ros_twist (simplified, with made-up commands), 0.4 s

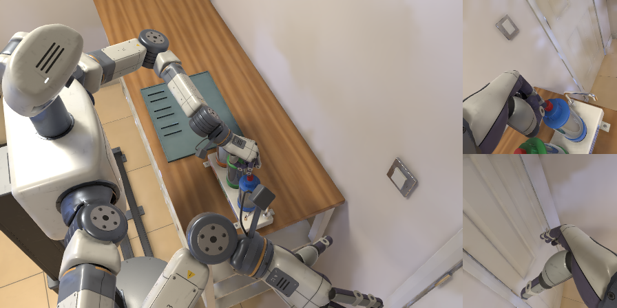R 434 -504 666, 88 0 -48, 6 -99 12, 96, tips 15 -12 123, 21 106 124, 4 106 125, -13 107 122, -28 104 102. L 501 -15 218, 14 -20 -97, -76 60 -23, 0, tips 21 -44 80, 17 -48 124, 6 -44 75, -10 -40 66, -22 -39 60. Base. Camera 183 -637 1269, 23 54 -81, 93 -37 1

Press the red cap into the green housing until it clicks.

right_twist: {linear: {x: 0.000, y: 0.000, z: 0.000}, angular: {x: 0.00, y: 0.00, z: 0.00}}
right_gripper: {position: 0.096}
right_thumb: {thumb_x: 0.000, thumb_y: 0.000, thumb_z: 0.000}
right_index: {index_x: 0.000, index_y: 0.000, index_z: 0.000}
right_middle: {middle_x: 0.000, middle_y: 0.000, middle_z: 0.000}
right_ring: {ring_x: 0.000, ring_y: 0.000, ring_z: 0.000}
right_little: {little_x: 0.000, little_y: 0.000, little_z: 0.000}
left_twist: {linear: {x: -0.001, y: 0.140, z: 0.047}, angular: {x: 0.00, y: 0.00, z: 0.00}}
left_gripper: {position: 0.000}
left_thumb: {thumb_x: 0.000, thumb_y: 0.000, thumb_z: 0.000}
left_index: {index_x: 0.002, index_y: 0.004, index_z: 0.000}
left_middle: {middle_x: 0.000, middle_y: 0.000, middle_z: 0.000}
left_ring: {ring_x: 0.000, ring_y: 0.000, ring_z: 0.000}
left_little: {little_x: 0.000, little_y: 0.000, little_z: 0.000}
cmd_vel: {linear: {x: 0.000, y: 0.000}, angular: {z: 0.000}}
